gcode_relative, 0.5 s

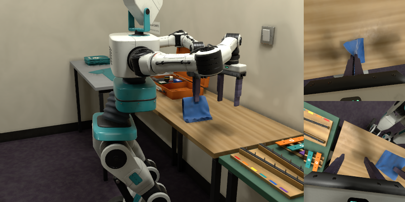R 416 -257 163, 0 0 -100, -45 89 0, 80. L 355 -12 101, 0 -2 -100, 19 -98 2, 4. Base. Camera -155 -1478 576, 18 94 -30, 98 -19 -1

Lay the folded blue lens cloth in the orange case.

T2 G91 G1 X15.2 Y55.2 Z42.5 A1.3 B0.2 C0.0 S1.3
